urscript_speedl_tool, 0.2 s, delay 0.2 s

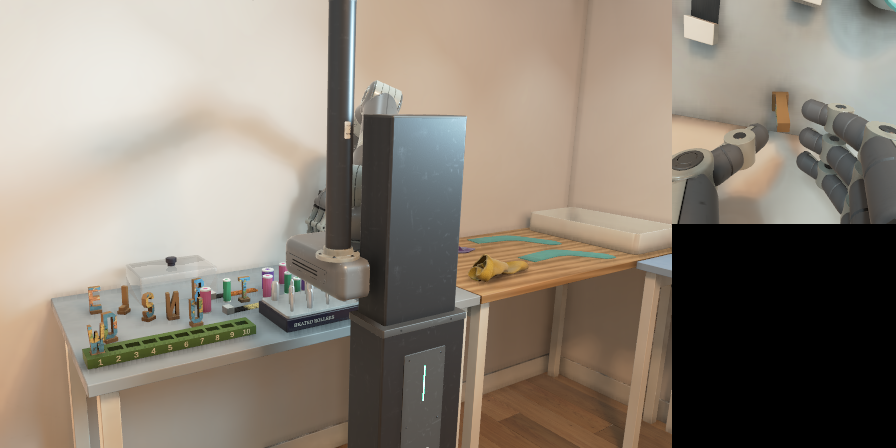R -30 457 1965, -16 99 3, -70 -9 -70, 30, tips 0 -28 176, 30 26 178, 0 26 178, -30 26 178. Base. Camera 555, 0 21 98, 100 -2 0

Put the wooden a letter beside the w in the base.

speedl(in_tool([0.002, 0.004, 0.011, -0.01, 0.01, -0.05]), a=5)
rq_move(204)
set_thumb([0.000, 0.000, 0.000])
set_index([0.000, 0.000, 0.000])
set_middle([0.000, 0.000, 0.000])
set_ring([0.000, 0.000, 0.000])
set_base([0.000, 0.000, 0.00])
